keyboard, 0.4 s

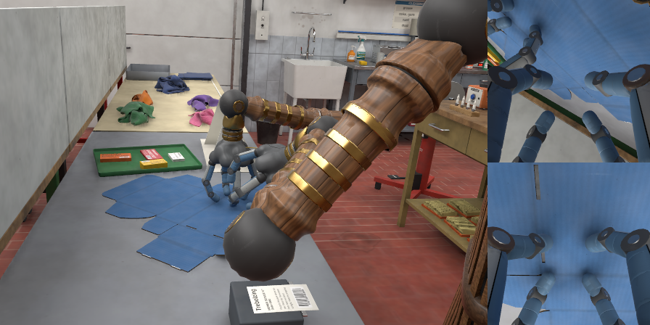R -12 538 1248, 1 100 0, -96 1 -28, 63, tips 0 -41 179, 41 1 179, 0 41 178, -39 -1 178. L 22 451 1077, -63 69 36, 60 72 -34, 64, tips 0 41 179, 41 0 179, 0 -42 179, -42 0 179. Base. Camera 558, 2 33 95, 100 -6 0

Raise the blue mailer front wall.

R> z3 index 0 -1 0 middle -1 1 0 ring -1 1 0 L> d30 f8 s17 k1 l2 x1
